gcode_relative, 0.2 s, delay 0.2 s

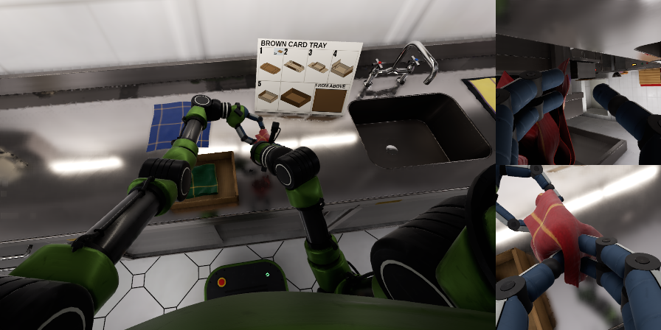R 471 -135 220, 61 -24 -76, -37 -93 0, 0, tips 0 -11 147, 12 7 148, -12 6 148. L 588 -129 126, -61 -67 -44, 68 -72 15, 26, tips 0 22 146, 12 -21 147, -12 -21 147. Base. Camera 99 -10 813, 48 -7 -88, -15 -99 0

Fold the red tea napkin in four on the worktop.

T1 G91 G1 X0.0 Y0.0 Z0.0 A0.0 B0.0 C0.0 S0.0
T2 G91 G1 X-5.3 Y1.6 Z-6.4 A0.0 B0.0 C0.0 S25.5
